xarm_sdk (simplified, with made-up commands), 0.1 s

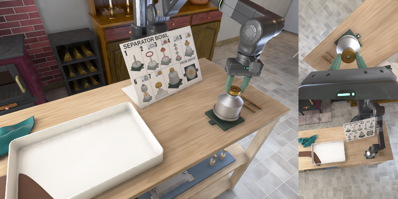R 768 -60 159, 0 0 -100, -55 -84 0, 44. Base. Camera 1106 -614 574, -68 36 -64, 47 88 0
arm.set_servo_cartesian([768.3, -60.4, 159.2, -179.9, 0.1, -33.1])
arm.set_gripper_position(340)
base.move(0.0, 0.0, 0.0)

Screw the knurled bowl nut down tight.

arm.set_servo_cartesian([768.6, -60.3, 159.4, -179.9, 0.1, -59.6])
arm.set_gripper_position(265)
base.move(0.0, 0.2, 0.0)
